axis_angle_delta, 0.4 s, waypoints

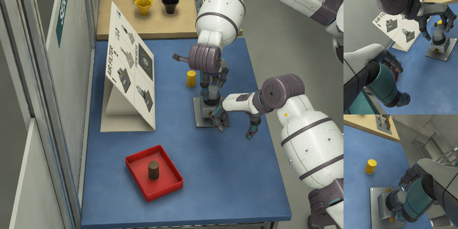R 637 33 970, 0 1 -100, -41 -91 -1, 62, tips 21 17 153, 30 99 155, 6 99 154. L 554 302 1061, -1 0 -100, -92 40 1, 60, tips 21 -18 153, 30 -99 154, 6 -98 154. Camera 645 1312 2126, 7 -70 -71, -99 -11 1

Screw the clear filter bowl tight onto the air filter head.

right position: 0.0 0.4 0.0; rotation: -0.01 -0.01 1.00 53.5; gripper: 6.0; thumb: 0.0 0.0 0.0; index: 0.0 0.0 0.0; middle: 0.0 -0.1 0.0
left position: -0.1 0.0 0.0; gripper: 6.0; thumb: 0.0 0.0 0.0; index: 0.0 -0.1 0.0; middle: 0.0 0.0 0.0
